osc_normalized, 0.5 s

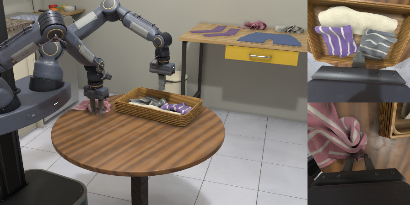R 324 171 13, 0 0 -100, 100 -6 0, 33. L 561 364 105, 0 0 -100, -100 4 0, 0. Camera 1275 -1134 731, -42 82 -39, 89 45 0

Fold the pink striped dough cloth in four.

[-0.038, 0.003, 0.000, 0.000, 0.000, 0.000, 0.60, 0.000, -0.001, 0.000, 0.000, 0.000, 0.000, 1.00]
